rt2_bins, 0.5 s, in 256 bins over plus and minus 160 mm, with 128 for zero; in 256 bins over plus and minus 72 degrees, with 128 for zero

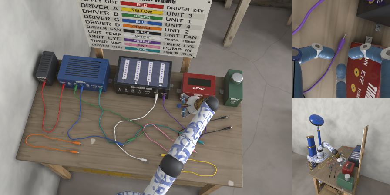R 668 -188 62, 31 36 -88, 93 -32 19, 27, tips 0 -22 132, 19 11 133, -19 11 133. Base. Camera 46 -51 1478, 41 4 -91, 12 -99 0

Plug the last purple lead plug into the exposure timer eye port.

0 131 117 106 132 119 144 206 128 128 128 128 128 128 128 128 128 128 128 128
